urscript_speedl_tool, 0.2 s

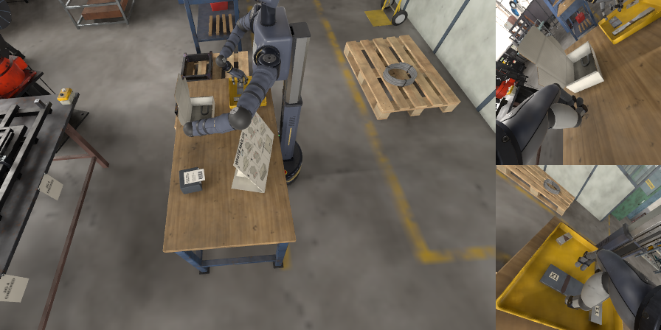R -128 1216 1455, 0 100 0, 100 0 0, 63, tips 15 8 125, 24 86 125, 6 86 126, -10 40 66, -21 39 59. L -344 1114 884, 0 100 0, 29 0 -96, 0, tips 34 -65 101, 20 -42 63, 5 -41 64, -10 -37 59, -22 -38 54. Base. Camera 1280, -5 85 52, 100 6 0

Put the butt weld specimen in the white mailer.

speedl(in_tool([-0.004, 0.002, 0.057, 0.00, 0.00, -0.02]), a=5) # right
rq_move(88) # right
set_thumb([0.000, 0.000, 0.000]) # right
set_index([0.000, 0.000, 0.000]) # right
set_middle([0.000, 0.000, 0.000]) # right
set_ring([0.000, 0.000, 0.000]) # right
set_little([0.000, 0.000, 0.000]) # right
speedl(in_tool([0.000, 0.000, 0.000, 0.00, 0.00, 0.00]), a=5) # left
rq_move(255) # left
set_thumb([0.000, 0.000, 0.000]) # left
set_index([0.000, 0.000, 0.000]) # left
set_middle([0.000, 0.000, 0.000]) # left
set_ring([0.000, 0.000, 0.000]) # left
set_little([0.000, 0.000, 0.000]) # left
set_base([0.000, 0.000, 0.00])
